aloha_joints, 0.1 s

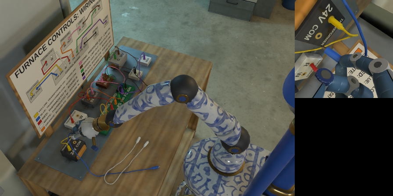R joints -13 36 4 100 11 -8 -13, 708 187 980, 75 22 -62, 60 19 78, 12, tips 0 29 102, 7 -2 142, -6 -1 142. Torso joints 537. Base. Camera 138 685 2071, 26 -58 -77, -91 -41 1
[-0.224, 0.636, 0.073, 1.748, 0.192, -0.141, -0.235, 0.09, 0.000, 0.029, 0.102, 0.007, -0.002, 0.142, -0.006, -0.001, 0.142, 0.537, 0.000, 0.000, 0.000]

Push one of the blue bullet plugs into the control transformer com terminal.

[-0.202, 0.701, 0.100, 1.704, 0.172, -0.180, -0.234, 0.09, 0.000, 0.029, 0.102, -0.007, -0.003, 0.134, 0.008, -0.003, 0.134, 0.537, 0.000, 0.000, 0.000]
